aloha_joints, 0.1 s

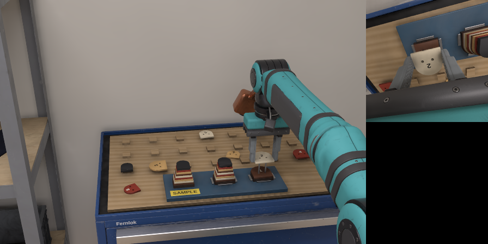R joints -23 -10 100 0 90 1, 512 197 90, 0 1 -100, -38 92 1, 50. Base. Camera -551 118 705, 86 24 -44, 27 -96 -1
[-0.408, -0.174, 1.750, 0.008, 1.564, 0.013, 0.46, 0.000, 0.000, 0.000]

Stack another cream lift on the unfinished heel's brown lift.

[-0.408, -0.176, 1.780, 0.007, 1.536, 0.013, 0.37, 0.000, 0.000, 0.000]
